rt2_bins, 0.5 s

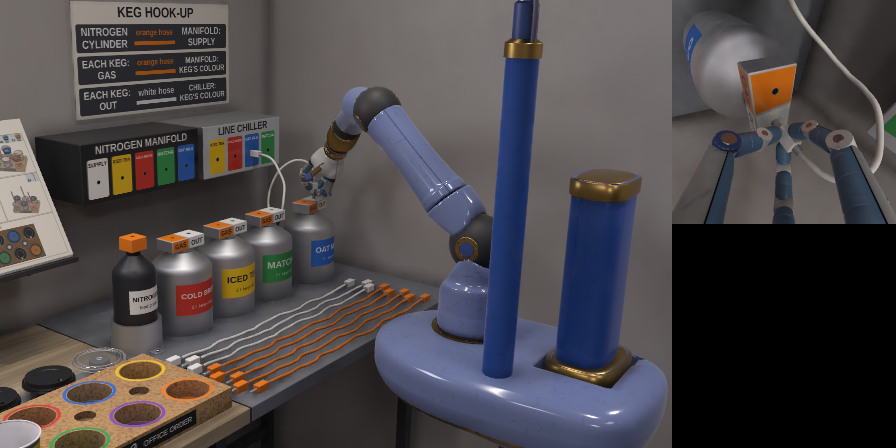R 689 -324 242, 60 -30 -74, 68 -31 67, 11, tips 0 -12 144, 14 6 145, -12 6 145. Base. Camera -568 1346 702, 56 -79 -26, -81 -58 2

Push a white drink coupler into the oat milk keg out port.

0 128 128 123 128 128 128 255 128 128 128 128 128 128 128 128 128 128 128 128
